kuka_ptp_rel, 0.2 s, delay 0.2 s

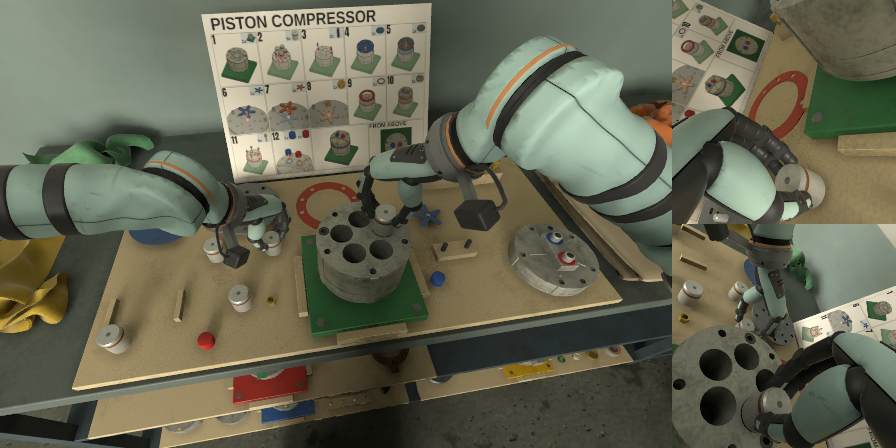R joints 72 50 -31 124 106 -105 58, 463 -69 161, 0 0 -100, 59 80 0, 21, tips 13 22 104, 20 55 105, 4 58 105. L joints 90 65 -79 121 74 -61 68, 508 96 47, 0 0 -100, -80 60 0, 22, tips 11 -22 104, 17 -56 105, 3 -57 104. Torso joints 155. Base. Head -1 37. Camera 207 -1 460, 63 -1 -78, -2 -100 0

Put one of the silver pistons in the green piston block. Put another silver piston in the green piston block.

R: GRIP(6.3)
R: SET_thumb({thumb_x 1.8, thumb_y 0.0, thumb_z 0.0})
R: SET_index({index_x -0.8, index_y -0.6, index_z -1.0})
L: GRIP(7.2)
